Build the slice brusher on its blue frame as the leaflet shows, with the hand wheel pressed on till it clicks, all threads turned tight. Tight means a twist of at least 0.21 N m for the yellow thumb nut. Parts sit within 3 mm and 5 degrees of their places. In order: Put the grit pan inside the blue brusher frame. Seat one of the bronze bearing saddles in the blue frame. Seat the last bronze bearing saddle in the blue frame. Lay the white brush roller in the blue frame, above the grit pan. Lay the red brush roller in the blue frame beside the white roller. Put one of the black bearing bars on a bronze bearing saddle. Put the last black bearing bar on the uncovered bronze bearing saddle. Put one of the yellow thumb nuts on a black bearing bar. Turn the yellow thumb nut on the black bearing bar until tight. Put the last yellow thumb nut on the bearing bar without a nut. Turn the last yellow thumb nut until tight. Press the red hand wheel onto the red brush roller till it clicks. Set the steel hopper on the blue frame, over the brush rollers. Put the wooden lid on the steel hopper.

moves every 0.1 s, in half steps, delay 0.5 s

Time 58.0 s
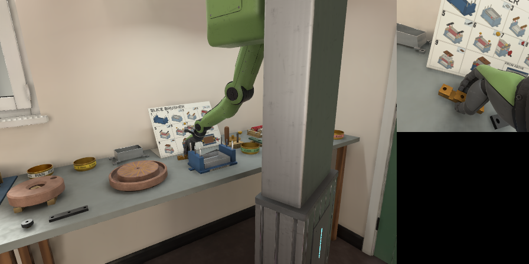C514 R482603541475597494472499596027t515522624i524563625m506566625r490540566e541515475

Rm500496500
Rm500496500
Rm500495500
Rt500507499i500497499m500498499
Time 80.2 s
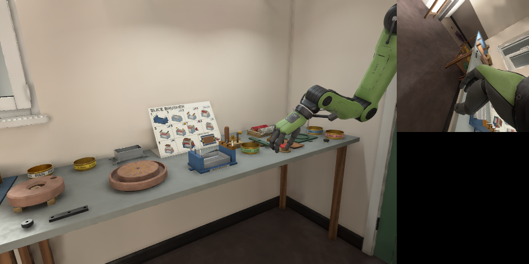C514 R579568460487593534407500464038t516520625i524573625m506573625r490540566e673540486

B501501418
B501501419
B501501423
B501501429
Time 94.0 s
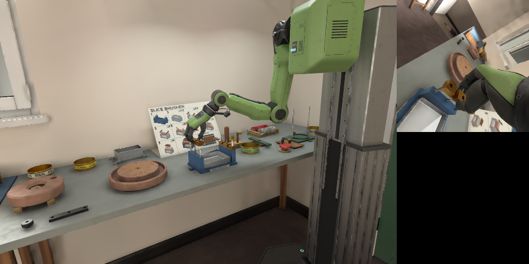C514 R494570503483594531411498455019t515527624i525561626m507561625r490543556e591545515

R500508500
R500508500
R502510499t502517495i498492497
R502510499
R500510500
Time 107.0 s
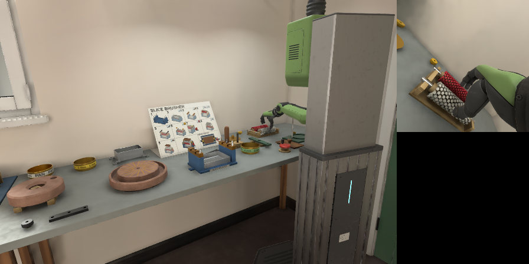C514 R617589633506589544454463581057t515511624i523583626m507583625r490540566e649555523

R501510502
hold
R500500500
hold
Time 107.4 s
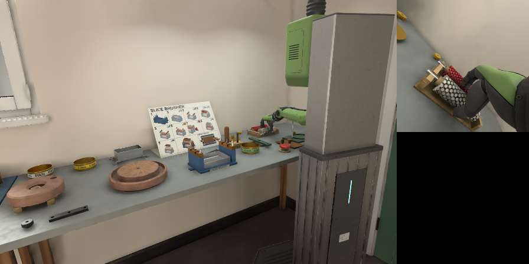C514 R617596635506589545454463581057t515511624i523583626m507583625r490540566e649554525

Rt500505500i500496500m500496500
Rt500506500m500495500
Ri500496500
Rt500504500i500495500m500495500
Rt500504500i500495500m500495500
Ri500494500
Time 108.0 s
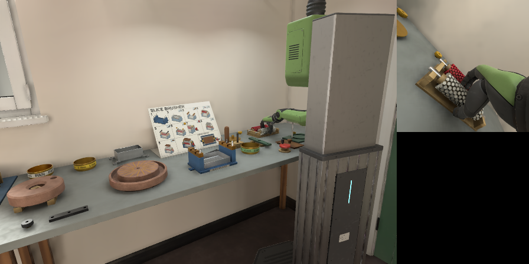C514 R617597635506589545454463581057t515511624i523583626m507583625r490540566e648554526

Rt500499500i500494500m500496500
Rt500498500i500494500m500500501
Rt501508499i500497499m500498499
Rt502518497i500495498m500495498r500500497
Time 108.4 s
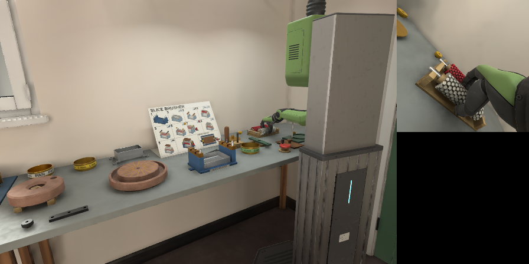C514 R617597635506589545454463581046t515517624i523578626m506577625r490540566e648554526

Rt502524495i499492498m499491497
Rt501520496r500500497
Rt501520496i499489498m500490498r500500497
hold
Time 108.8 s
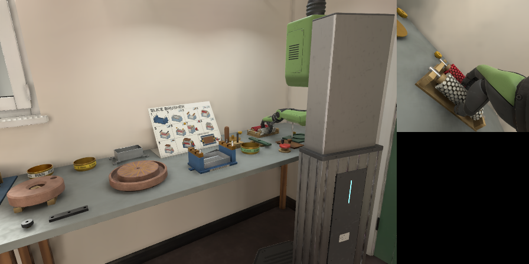C514 R617597635506589545454463581041t515516625i523572626m506573625r490540566e648554526

Rr500500497
R500496500
R500482500t502521495m499491497r500501497
R501460502
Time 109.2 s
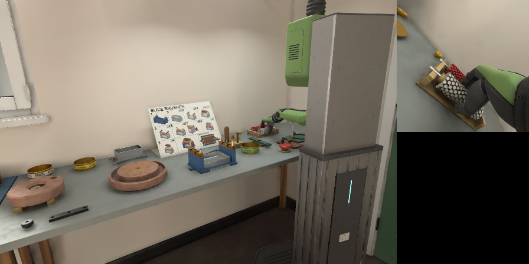C514 R617598635506589545454463581037t515520624i523573625m506573625r490540563e648554526

R507432504500502500500
R517412508496506501500r500501498
R534402511491512505500
R547400514485518504500
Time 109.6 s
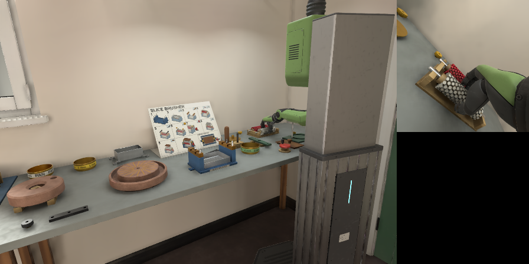C514 R617597635506589544454463581037t515520625i524572625m507572625r490540559e648554526

R556400510483522505500t501521495r500502499
R557400503485524504500
R558402492485526504500
R558402484485528506500
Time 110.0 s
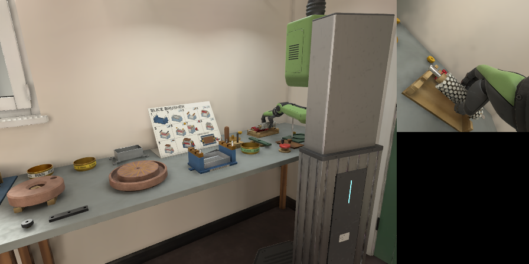C514 R619585636507590543456464582037t515520625i524572625m506572625r490541557e650554526

R556406477487528506500
R554412471487528506500
R546424471488526503500
R536440474492520502500
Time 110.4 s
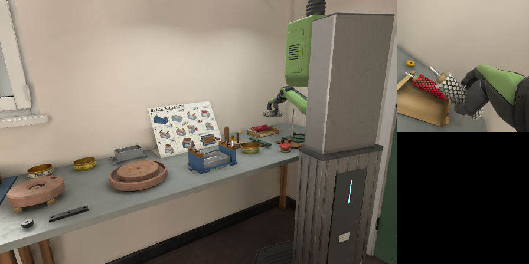C514 R629565637508594532470472591037t515520625i524572625m506572625r490543555e656551535

R521468484496512501500
R509488494
hold
hold
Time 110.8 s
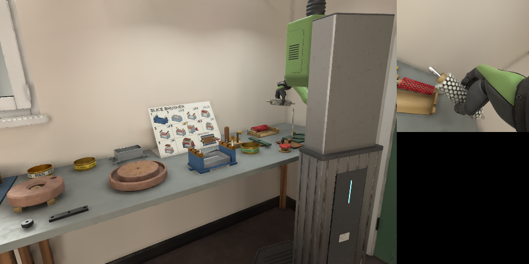C514 R641546632509597521489480597037t515520625i524572625m506572625r490544555e662546543

hold
B498500505
B494500515
B489500527
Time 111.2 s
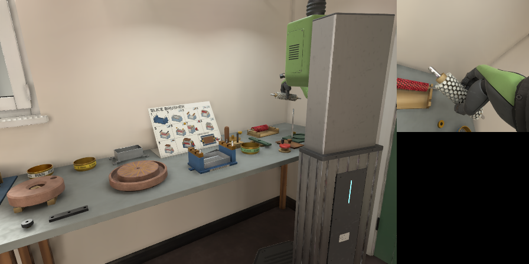C514 R646539629510598517499483599037t515520624i524572625m506572625r490544555e665543546

R497496497500500500500 B484499538
B480499548
R497498497 B476499557
R498498499 B473498565
B470498572
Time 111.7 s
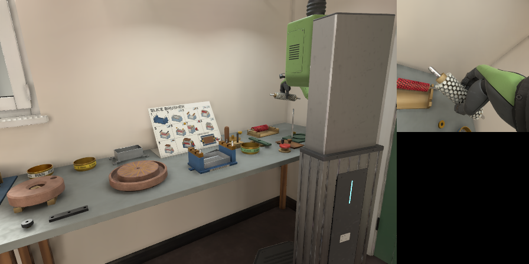C514 R644539628509598517498483599037t515520624i524572625m506572625r490544555e664543546

B468498577
R499498498500500500500 B466498579
B465497583
B465497584
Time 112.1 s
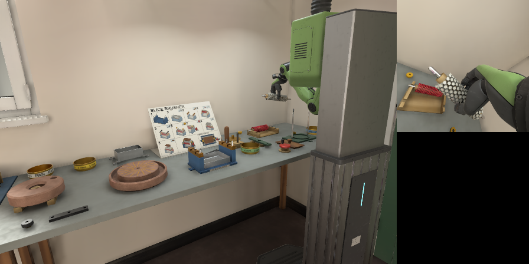C514 R625539623507598518485484597037t515520624i524572625m506572625r490544555e657543544

B466497583
B466497579
B468498575
B470498570
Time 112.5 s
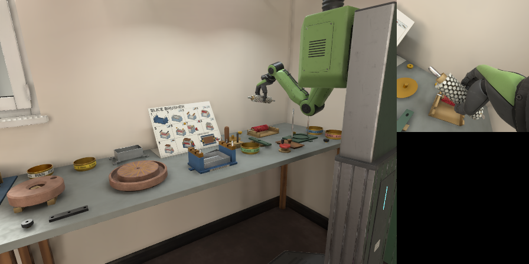C514 R597539609503598519464484592037t515520624i524572625m506572625r490544555e645543539

B473498564
B477498556
B481499545
B485499535
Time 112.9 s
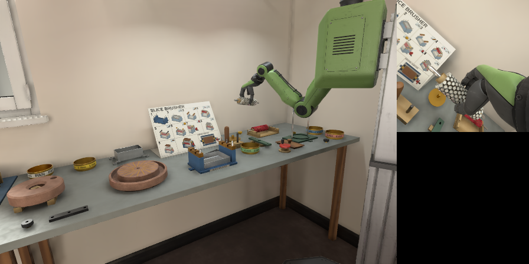C514 R570539586499598519443484581037t515520624i524572625m506572625r490544555e633543530

R501500502 B489499525
B494499515
R501498502 B498499508
B500499511
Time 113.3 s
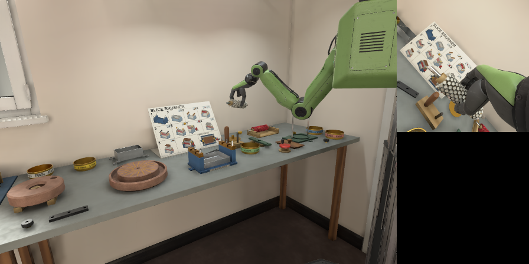C514 R554538565495598518429484568037t515520624i524572625m506572625r490544555e626543521

B501499523
R499498498 B500499538
R499498496 B500499550
R499498496 B500499560
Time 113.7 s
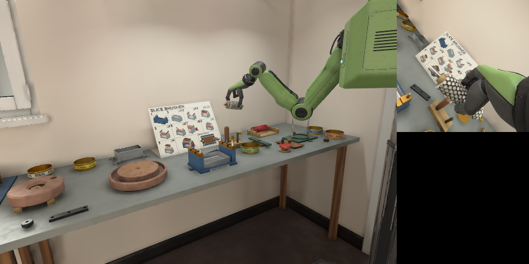C514 R548539555494598518424483563037t515520624i524572625m506572625r490544555e624543517

R499498496 B500499567
B500499574
B500499578
B500499580
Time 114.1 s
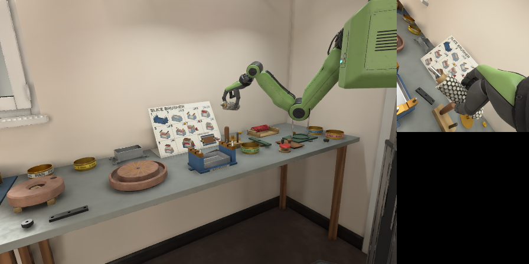C514 R539539547492598517419484557037t515520624i524572625m506572625r490544555e616543514

R499498498 B500499579
B501499577
B501499572
B501499565
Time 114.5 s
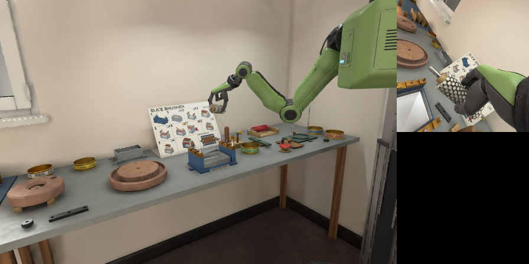C514 R519539522489598515410484540037t515520624i524572625m506572625r490544555e599543505

R502498499 B501499556
B501499545
R502498501 B500499533
B500499520
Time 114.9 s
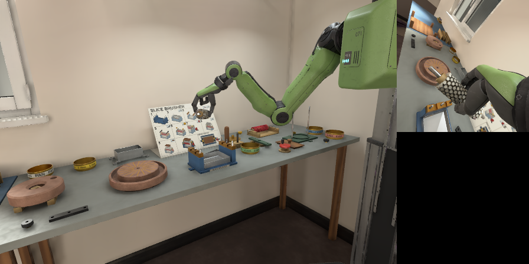C514 R504539494486598513404484521037t515520624i524572625m506572625r490544555e588543495

hold
R503498503
hold
R500498500
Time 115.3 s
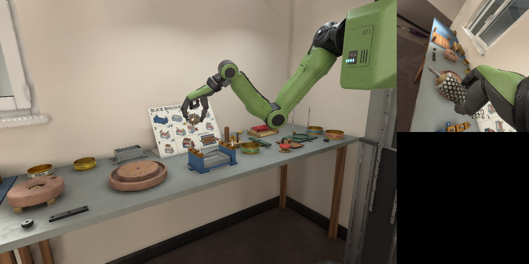C514 R495539467484598510401484503037t515520624i524572625m506572625r490544555e577543482

R499498498500500500500
hold
hold
R503512526498512494500 B500500500
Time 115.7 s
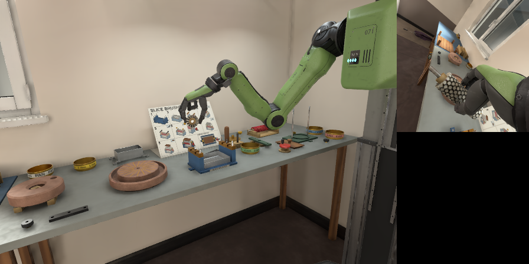C514 R494539463484598510401484501037t515520624i524572625m506572625r490544555e577543481

R506528552498526486500
R512540582497538482500
R516544597499546480500
R520542613501554479500
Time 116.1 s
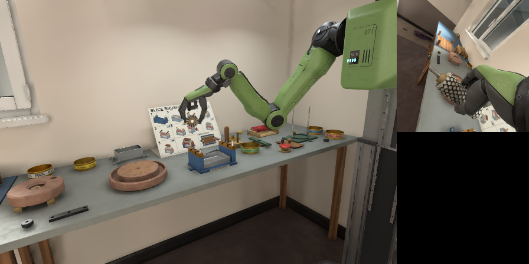C514 R494539464484598510401484501037t515520624i524572625m506572625r490544555e577543481

R524536618502558483500
R529532621504560484500
R531532620505562486500
R532538616505562486500
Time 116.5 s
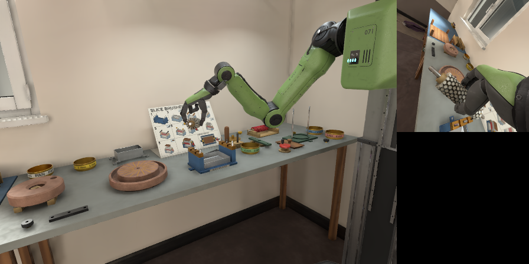C514 R496544473493599510402491517037t515520624i524572625m506572625r490544555e577542487

R533548607505558486500
R527562576502544485500
R521572546498530486500
R514564521497518488500
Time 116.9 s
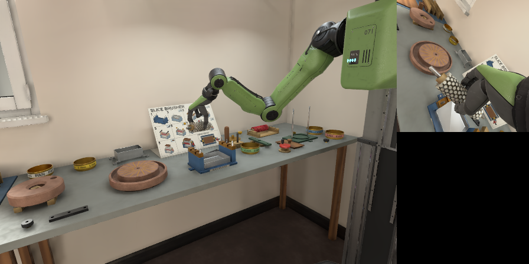C514 R501552496511599510416503554037t515520624i524572625m506572625r490544555e579538501

R511544509498510492500
R505522505499504496500
R502508501
hold
